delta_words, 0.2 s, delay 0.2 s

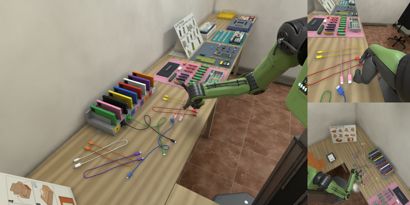R 174 699 818, -37 90 23, 78 17 60, 13, tips 18 27 106, 17 67 108, 7 43 74, -10 40 66. Base. Camera 789, -2 63 78, 100 2 0

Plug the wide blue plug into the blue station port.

R left 65 down 47 near 35 tipnear 8 cw 17 tipright 2 open 1t500500500i500500500m500500500r500500500
